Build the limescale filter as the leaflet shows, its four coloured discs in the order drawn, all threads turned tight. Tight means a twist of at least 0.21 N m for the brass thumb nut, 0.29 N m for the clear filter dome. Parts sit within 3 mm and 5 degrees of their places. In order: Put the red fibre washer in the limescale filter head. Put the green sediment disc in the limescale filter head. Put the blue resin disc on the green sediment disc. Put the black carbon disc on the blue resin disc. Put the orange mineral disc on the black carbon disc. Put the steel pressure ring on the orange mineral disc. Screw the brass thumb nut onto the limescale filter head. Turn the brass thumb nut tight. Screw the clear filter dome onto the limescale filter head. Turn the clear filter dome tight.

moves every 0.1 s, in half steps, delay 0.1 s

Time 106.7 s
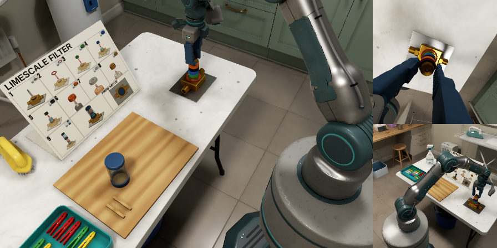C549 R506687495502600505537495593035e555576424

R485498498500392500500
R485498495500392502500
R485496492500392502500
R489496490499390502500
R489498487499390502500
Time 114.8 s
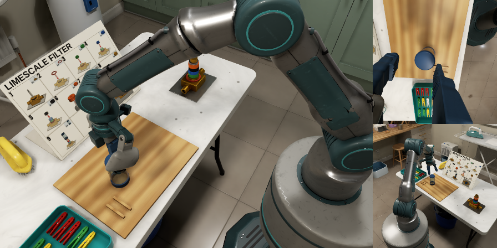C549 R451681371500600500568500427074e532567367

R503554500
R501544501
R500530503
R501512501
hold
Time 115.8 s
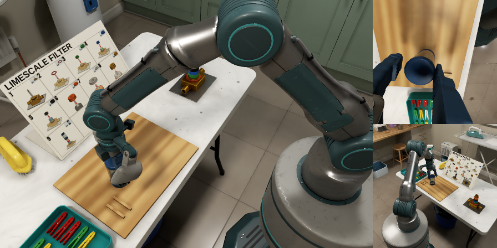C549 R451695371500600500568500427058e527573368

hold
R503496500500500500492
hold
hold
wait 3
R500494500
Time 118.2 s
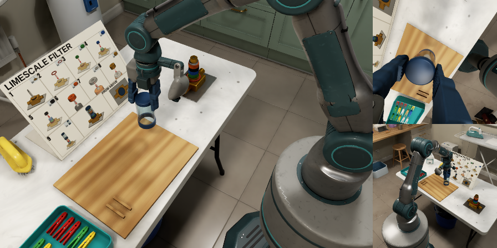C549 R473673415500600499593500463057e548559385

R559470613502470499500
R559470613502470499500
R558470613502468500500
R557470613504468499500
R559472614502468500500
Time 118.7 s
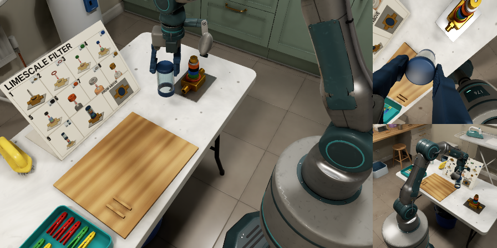C549 R490665449500600499600500496057e557558396

R558472613502468500500
R559472613502470500500
R556472611502468500500
R557480609502466500500
R552492601502468499500
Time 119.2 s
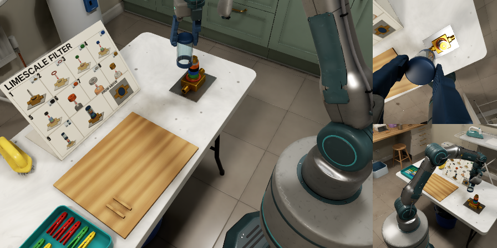C549 R505658480499600499596501526057e561562409

R535510570503480499500
R519524535
R507516509
hold
R499496497
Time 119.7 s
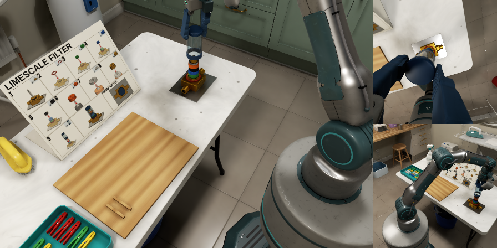C549 R512661494500600500593500538057e562567418

hold
hold
hold
R500498496
hold
R499498497
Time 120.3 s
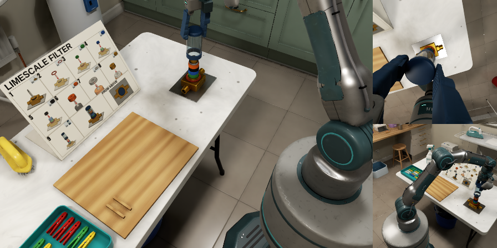C549 R512661493500600500593500538057e562567418

hold
hold
hold
R501512496
R502528496
R499540497
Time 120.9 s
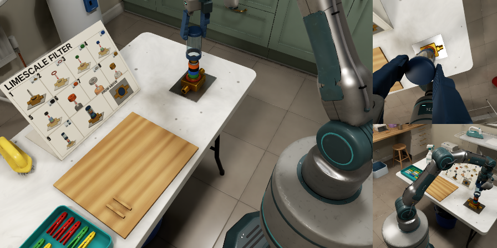C549 R511662493500600500593500538057e562567419

R499546497
R501558498
R501564498
R501556498
R501540498
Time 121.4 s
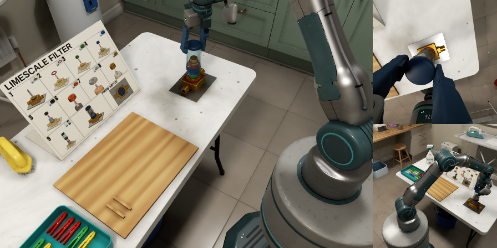C549 R511678493500600500593500538057e559572422

R501520496
hold
R501494498
hold
hold
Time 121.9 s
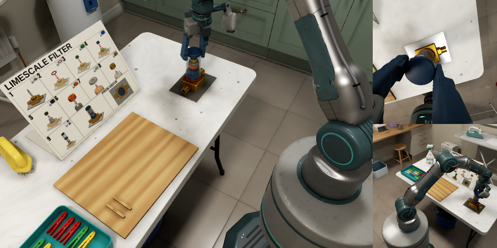C549 R511683493500600500593500538057e558573424

hold
R501498498
R501502498
R501504498
R500504500
R501502498
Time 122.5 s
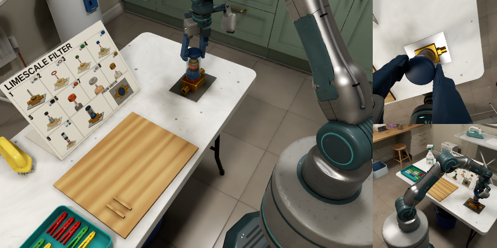C549 R511684493500600500593500538057e558574424

hold
R498500499
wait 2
R503498488501548503500
R505498476501594503500
R501498471500610502500
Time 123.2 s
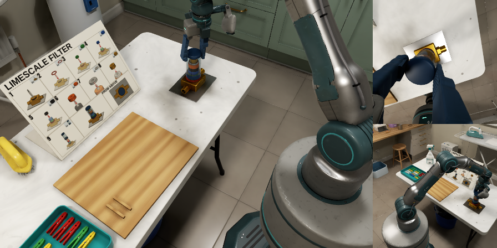C549 R512685492501600500597499525057e558573424

R495498472498610502500
R489498474498610502500
R484498476499610503500
R481498479499610503500
R477498484500610503500
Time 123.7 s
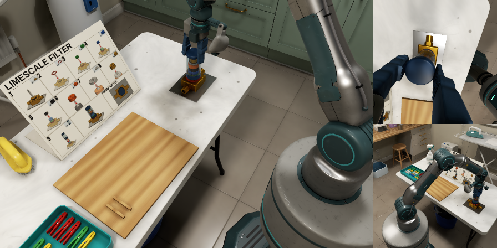C549 R510685485501600500569500428057e558571420

R476498490501610503500
R474498495501608503500
R474498501502608502500
R474498506502610502500
R477498513502610501500
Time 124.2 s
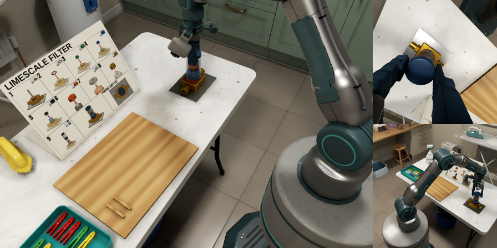C549 R503685484501600499472500404057e554572420

R480498518503610501500
R484498522503610500500
R491498523503608500500
R496498524503608499500
R500498527502610498500
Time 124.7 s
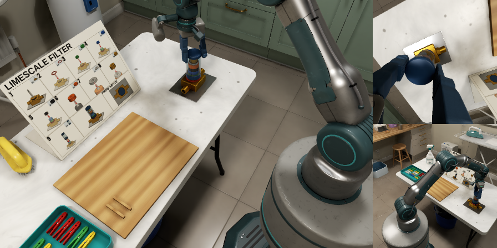C549 R498685489499600499403499478057e552577423

R508498526502610496500
R513498524501608496500
R518498521500608496500
R522498516499610496500
R525498512498610496500
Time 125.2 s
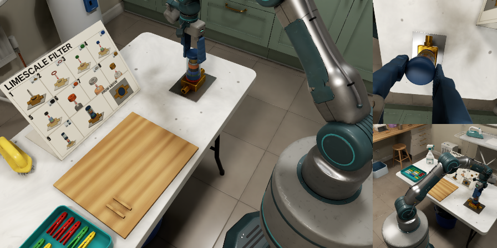C549 R500685495498600500432499573057e553579427

R527498506499608495500
R527498500497608495500
R529498495496610498500
R527498489496610498500
R522498484496602499500
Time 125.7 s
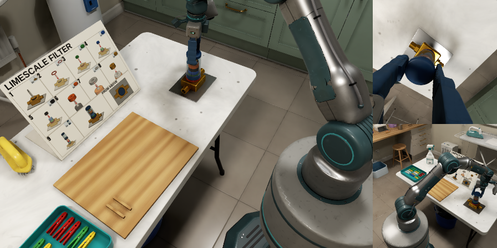C549 R506685497499600502520499598057e556577427

R514498488496564500500
hold
hold
R500498497497500500500
hold
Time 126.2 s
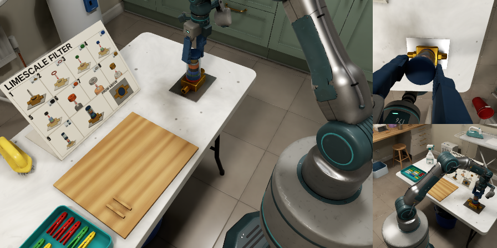C549 R510685496500600501571499570057e557576426

hold
R501498499499500501511
hold
hold
hold
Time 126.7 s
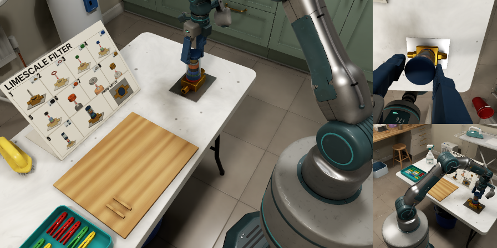C549 R510685496500600501571499570068e557576426

hold
R501498501499490501500
R499496507500472500500
R490498513500438500500
R478498511500404500500
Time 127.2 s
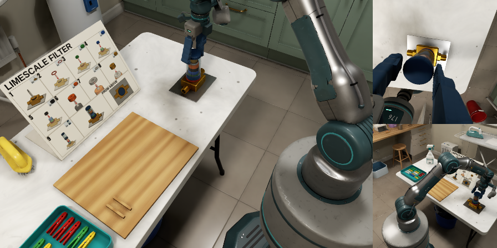C549 R509685497500600500559500581068e557576427

R471498506501388502500
R470496500501386502500
R471498493500386502500
R471498487500388502500
R475496481502388501500
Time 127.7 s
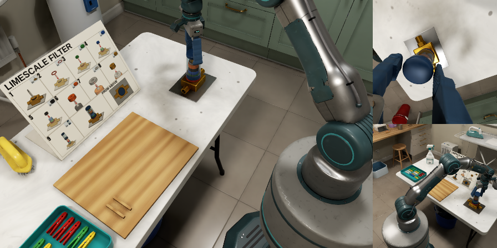C549 R501686498500600500459500591068e553581428

R478496478502386501500
R482498472499386501500
R490498468498388501500
R497496467501388502500
R504496467500386502500
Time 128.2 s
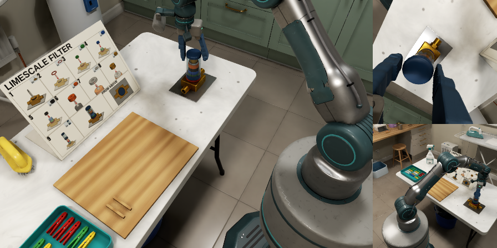C549 R497685491500600500400500506068e550579425

R509498468500386502500
R516498471500388500500
R522496475498388499500
R527496481497386500500
R530498487498386501500
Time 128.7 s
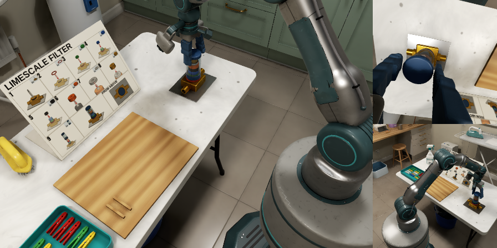C549 R500685484500600500439500421068e553573420

R532498494500388500500
R533498499500388500500
R530498506500386500500
R530498512500386500500
R527498519500388500500
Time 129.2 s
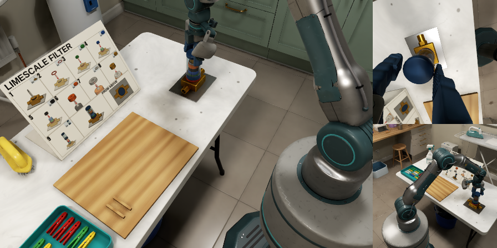C549 R509686484499600500552500414068e557570419

R520496523500388500500
R514498525500386500500
R508498527502386499500
R502496529502392499500
R497498518500418500500
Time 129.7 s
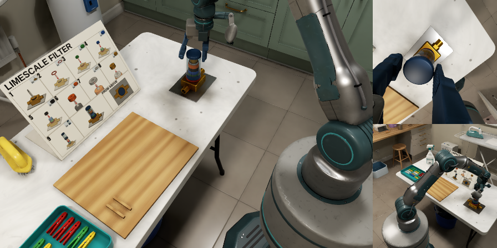C549 R513685491500600500600500505068e559572423

R493498509500450500484
R495496503502476501500
hold
R501498498
hold
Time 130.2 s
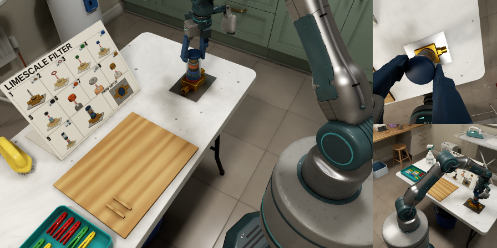C549 R511685493500600500592500538058e558574424

hold
R501498498500500500492
hold
hold
R503498486500548500500
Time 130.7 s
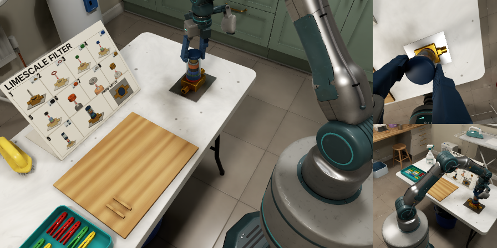C549 R511685493500600500592500538057e558574424

R504498476500594500500
R500498473500610500500
R495500474500610500500
R489498473498610500500
R484498476498610501500
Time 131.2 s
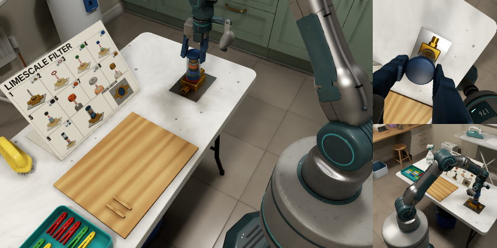C549 R511685487500600501588500453057e559571421

R480498482498610501500
R477498486499610501500
R475498492499610502500
R473498497499608502500
R473498503500608502500
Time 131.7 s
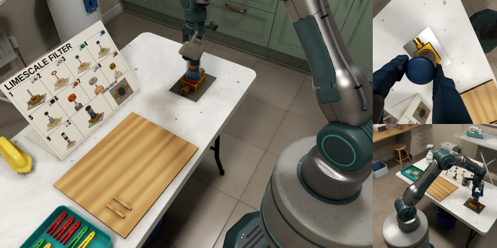C549 R505686483501600501503501400057e556571419

R475498508500610502500
R477498513501610502500
R480498518501610502500
R484498522503610503500
R489498524503608502500
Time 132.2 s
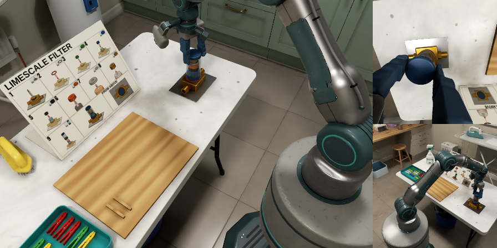C549 R499686487501600499414500449057e552576422

R496498527502608501500
R502500527502610498500
R508500526502610498500
R513500524502608498500
R518498521501608497500
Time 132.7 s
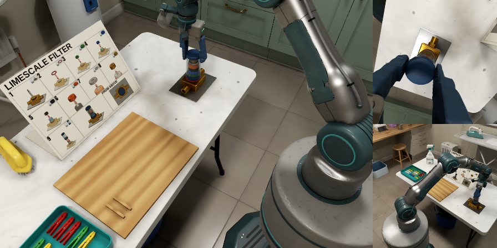C549 R498686493499600499408500540057e551580426

R522500516500610497500
R525498512501610496500
R526498506500608496500
R527498500499608497500
R529498495498610498500
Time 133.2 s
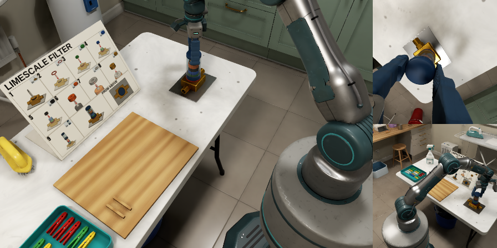C549 R505686498499600501499499600057e554579427

R527500489498610498500
R522500484497602499500
R514498488497564499500
hold
hold
